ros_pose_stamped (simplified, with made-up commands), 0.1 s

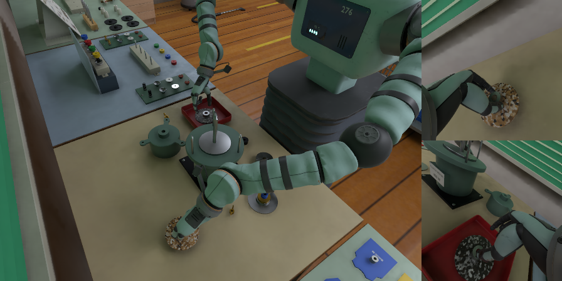R 360 -231 61, -5 27 -96, 98 19 0, 34, tips 13 7 104, 13 71 106, 5 36 62. L 658 142 39, 11 -29 -95, -94 -34 0, 12, tips 13 -22 104, 13 -56 105, 6 -37 53. Base. Camera 761 421 686, -38 -57 -73, -84 54 2
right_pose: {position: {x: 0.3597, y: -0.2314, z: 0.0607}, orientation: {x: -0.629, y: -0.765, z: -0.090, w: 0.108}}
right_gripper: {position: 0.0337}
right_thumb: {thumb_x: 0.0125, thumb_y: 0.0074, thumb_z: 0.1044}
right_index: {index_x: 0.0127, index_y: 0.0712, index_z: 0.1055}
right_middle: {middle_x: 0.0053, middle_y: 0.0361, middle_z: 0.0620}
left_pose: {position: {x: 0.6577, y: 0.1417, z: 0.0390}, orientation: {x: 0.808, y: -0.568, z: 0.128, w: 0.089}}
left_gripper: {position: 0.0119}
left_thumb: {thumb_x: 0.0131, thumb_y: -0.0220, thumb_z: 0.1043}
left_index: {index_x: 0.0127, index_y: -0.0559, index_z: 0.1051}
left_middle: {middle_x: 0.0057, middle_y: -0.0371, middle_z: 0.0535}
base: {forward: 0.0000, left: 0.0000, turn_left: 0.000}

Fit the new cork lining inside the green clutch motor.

right_pose: {position: {x: 0.3607, y: -0.2315, z: 0.0614}, orientation: {x: -0.629, y: -0.765, z: -0.090, w: 0.108}}
right_gripper: {position: 0.0340}
right_thumb: {thumb_x: 0.0127, thumb_y: 0.0070, thumb_z: 0.1044}
right_index: {index_x: 0.0127, index_y: 0.0718, index_z: 0.1055}
right_middle: {middle_x: 0.0053, middle_y: 0.0361, middle_z: 0.0621}
left_pose: {position: {x: 0.6582, y: 0.1414, z: 0.0404}, orientation: {x: 0.808, y: -0.569, z: 0.128, w: 0.089}}
left_gripper: {position: 0.0000}
left_thumb: {thumb_x: 0.0139, thumb_y: -0.0293, thumb_z: 0.1025}
left_index: {index_x: 0.0137, index_y: -0.0485, index_z: 0.1034}
left_middle: {middle_x: 0.0056, middle_y: -0.0371, middle_z: 0.0534}
base: {forward: 0.0001, left: 0.0000, turn_left: 0.000}
